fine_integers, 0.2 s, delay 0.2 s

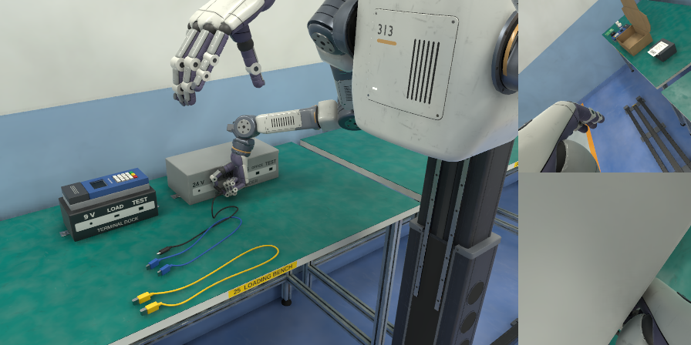R 158 -619 35, 84 -9 -54, -53 11 -84, 15, tips 15 26 107, 17 66 108, 6 45 68, -10 42 59, -22 41 54. L 449 -46 526, 0 0 -100, -100 0 0, 96, tips 15 12 123, 21 -106 124, 4 -106 125, -13 -107 122, -28 -104 102. Base. Camera 742 472 677, -51 -75 -43, -82 57 -1
15849,-61873,3543,-14874,17444,-9195,1451,1487,2583,10677,1733,6596,10784,646,4472,6791,-1046,4189,5880,-2207,4062,5358,44897,-4578,52601,22215,-22210,-2,9600,1501,1196,12309,2112,-10564,12424,397,-10617,12530,-1257,-10691,12154,-2817,-10436,10223,0,0,0

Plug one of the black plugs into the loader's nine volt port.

15909,-61218,3431,-15140,17461,-9852,981,1755,2949,10668,1713,6511,10809,646,4416,7330,-1041,4126,6383,-2176,3962,5785,44891,-4572,52614,22216,-22210,0,9600,1501,1195,12310,2112,-10563,12425,397,-10616,12531,-1257,-10692,12153,-2817,-10435,10223,-4,0,-1
